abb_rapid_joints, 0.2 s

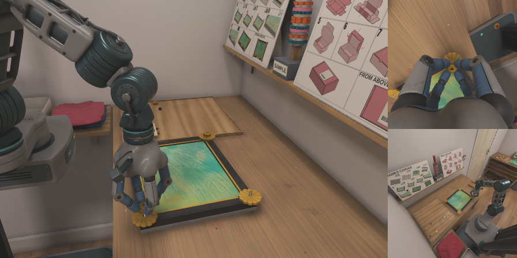R joints 90 -67 15 120 0 46 -129, 363 -296 79, 0 0 -100, -27 96 0, 20, tips 0 -20 157, 19 0 157, 0 19 157, -20 0 157. Torso joints 561. Base. Camera 341 -844 520, 21 87 -44, 97 -23 1
MoveAbsJ [90.3,-67.2,15.0,119.7,-0.1,45.6,-128.8], vmax, fine, tool0;
g_MoveTo 19.6;
Set_thumb [0.0,-19.9,157.2];
Set_index [18.8,0.0,156.8];
Set_middle [0.0,18.8,157.4];
Set_ring [-19.8,0.0,157.2];
Set_torso [560.5];
Set_base [0.0,0.0,0.0];

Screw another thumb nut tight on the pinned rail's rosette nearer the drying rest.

MoveAbsJ [90.6,-67.6,15.4,119.5,0.0,45.4,-137.3], vmax, fine, tool0;
g_MoveTo 5.0;
Set_thumb [0.0,-3.6,148.9];
Set_index [-3.5,0.0,143.6];
Set_middle [0.0,-5.5,142.9];
Set_ring [4.4,0.0,143.7];
